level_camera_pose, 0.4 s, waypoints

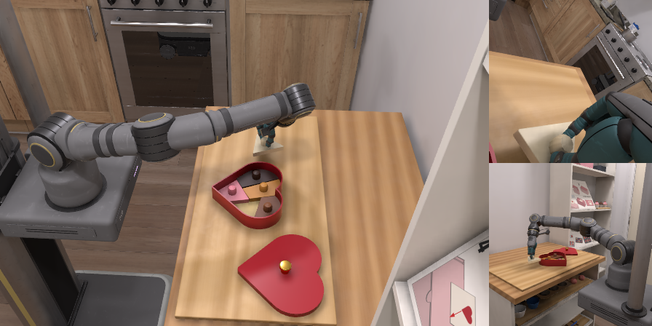R 54 784 912, 0 100 0, -49 0 87, 7, tips 13 27 104, 13 55 105, 5 37 56. Base. Camera 860, 0 69 73, 100 0 0
R513696478500600500451500587007t500500500i500500500m500500500 B500500500

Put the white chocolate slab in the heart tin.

R510689465500600500472500596000t501511497i501489497m500500498
